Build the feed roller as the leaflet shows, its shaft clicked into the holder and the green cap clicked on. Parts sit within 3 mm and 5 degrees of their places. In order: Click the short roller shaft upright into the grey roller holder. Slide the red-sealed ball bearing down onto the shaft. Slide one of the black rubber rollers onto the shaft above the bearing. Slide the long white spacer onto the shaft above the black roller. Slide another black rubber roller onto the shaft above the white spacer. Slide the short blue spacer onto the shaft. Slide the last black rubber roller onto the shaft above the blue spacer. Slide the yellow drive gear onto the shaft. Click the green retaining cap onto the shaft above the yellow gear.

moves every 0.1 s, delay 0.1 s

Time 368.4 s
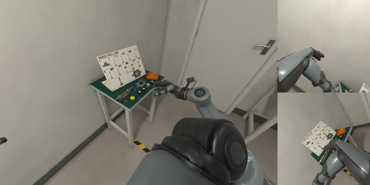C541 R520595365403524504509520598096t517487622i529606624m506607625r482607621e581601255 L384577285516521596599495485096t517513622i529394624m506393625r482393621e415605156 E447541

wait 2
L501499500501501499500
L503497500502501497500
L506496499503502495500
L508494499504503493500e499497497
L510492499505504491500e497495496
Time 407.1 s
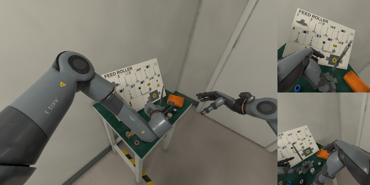C539 R575597345428566520527500596096t517487622i529606623m506607625r482607621e613596229 L523617362550558565579500439070t517512622i529396624m506456575r487460566e451536314 E507539

L492503482494494502500t500483499i499511501
L489503476492491502500t500484494i499509499
L486506468489489503500t501487487
L483507463487488503500t501488486i500506493
L482507462486487504500t500490491i499510487
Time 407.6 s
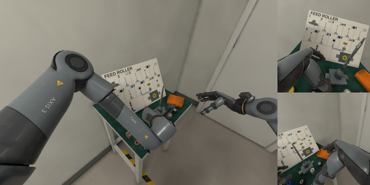C539 R575597345428566520527500596096t517487622i529606623m506607625r482607621e613596229 L518619352540567563586496450042t517491617i527410625m506456575r487460566e451535314 E507539

L482507462487486504500t500496496i500511485
L482508462487486504500t500497499i500510490
L482508462486487504500t500493499i500503502m500500499r500500499
L482508462486487503500t500499500i500500499r500500501e497505501
L482508463486487503500i500501498e505495498
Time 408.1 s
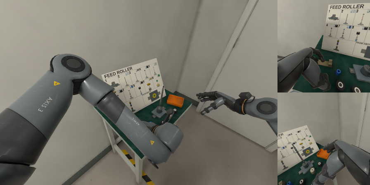C539 R575597345428566520527500596096t517487622i529606623m506607625r482607621e613596229 L507624328520584550597491476023t517479608i527424613m506456575r487460566e449538314 E507539

L484507467488488504500i500502496r500500501e504493499
L487506472490490503500m500500501
L490505480492492502500
L493503487495495502500
L497501494497498501500
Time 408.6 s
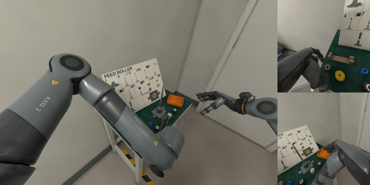C539 R575597345428566520527500596096t517487622i529606623m506607625r482607621e613596229 L499627313508593536600493495024t517482608i526426609m506456575r487460567e449537314 E507539

L499501498
hold
L500500500
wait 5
L500499500
hold
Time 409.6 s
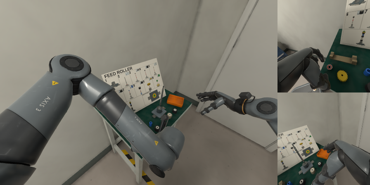C539 R575597345428566520527500596096t517487622i529606623m506607625r482607621e613596229 L499628312507593535600493496024t517482608i526426609m506456575r487460567e449538314 E507539

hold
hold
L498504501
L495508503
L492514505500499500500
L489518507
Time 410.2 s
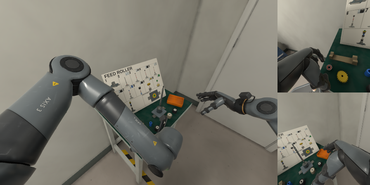C539 R575597345428566520527500596096t517487622i529606623m506607625r482607621e613596229 L498630313507593535600493497024t517482608i526426609m506456575r487460567e449539315 E507539

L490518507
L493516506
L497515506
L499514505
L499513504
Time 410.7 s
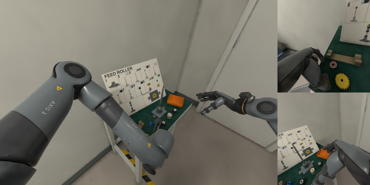C539 R575597345428566520527500596096t517487622i529606623m506607625r482607621e613596229 L494639317507593535600494497024t517482608i526426609m506456575r487460567e447543315 E507539

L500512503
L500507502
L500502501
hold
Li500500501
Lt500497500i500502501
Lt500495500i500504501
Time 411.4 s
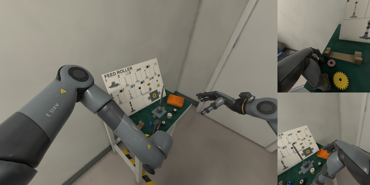C539 R575597345428566520527500596096t517487622i529606623m506607625r482607621e613596229 L494643318507593535600494497024t517482608i526426608m506456575r487460567e448546316 E507539

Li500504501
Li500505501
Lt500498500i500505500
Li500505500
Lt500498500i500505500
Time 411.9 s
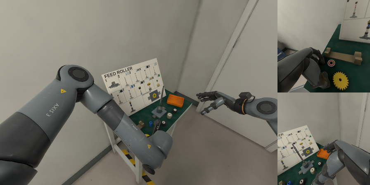C539 R575597345428566520527500596096t517487622i529606623m506607625r482607621e613596229 L494643318507593535600494497016t518477608i526432609m506456575r487460567e448546315 E507539

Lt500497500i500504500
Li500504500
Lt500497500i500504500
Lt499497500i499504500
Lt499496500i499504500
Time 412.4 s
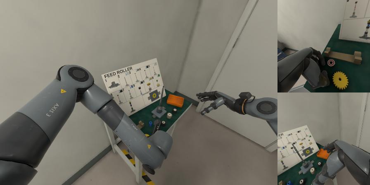C539 R575597345428566520527500596096t517487622i529606623m506607625r482607621e613596229 L494643318507593535600493497009t518473607i525439608m506456575r487460567e448546315 E507539

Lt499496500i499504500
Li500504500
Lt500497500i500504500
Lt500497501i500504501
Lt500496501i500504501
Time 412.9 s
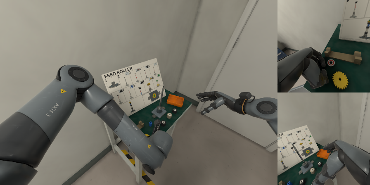C539 R575597345428566520527500596096t517487622i529606623m506607625r482607621e613596229 L494643318507593535600493497001t518468607i525445609m506456575r487460567e448546315 E507539

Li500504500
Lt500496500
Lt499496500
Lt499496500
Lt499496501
